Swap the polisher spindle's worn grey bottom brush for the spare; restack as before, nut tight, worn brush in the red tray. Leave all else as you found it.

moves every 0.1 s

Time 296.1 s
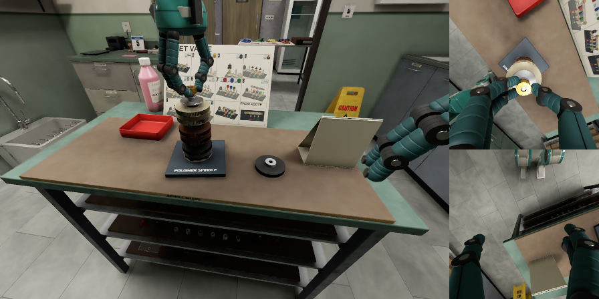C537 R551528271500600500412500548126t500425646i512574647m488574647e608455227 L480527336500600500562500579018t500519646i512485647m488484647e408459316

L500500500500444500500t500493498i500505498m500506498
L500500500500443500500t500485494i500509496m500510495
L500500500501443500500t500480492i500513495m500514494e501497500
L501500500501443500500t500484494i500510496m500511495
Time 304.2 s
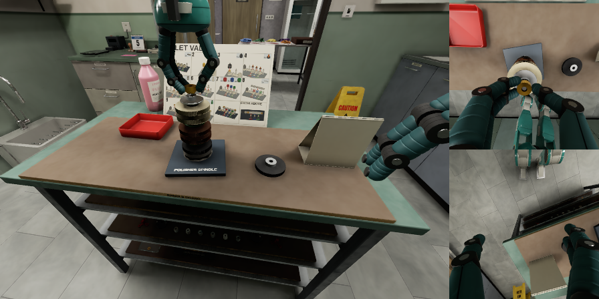C537 R551528271500600499412500548126t500425646i512574647m488574647e608454227 L480526336500600499597500478018t500521645i512486647m488485647e408457316

L500499499500529499500t500503500i500497500m500497499
L500500500500547500500t500507500i500489499m500490499
L500501500500555500500t500505500i500488499m500490499
L500501500500556500500t500502500i500490500m500492500e501499500
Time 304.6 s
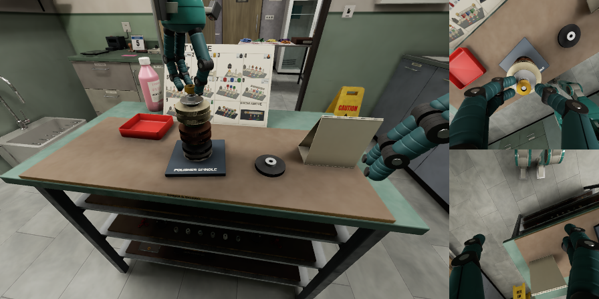C537 R551528271500600499412500548126t500425646i512574647m488574647e608454227 L480526336500600500560499420033t500527645i512477646m488476646e408458316

L500501500500556501500i500496500m500497500
L500500500500557500500
L500501500499557500500
L500501500500552500500
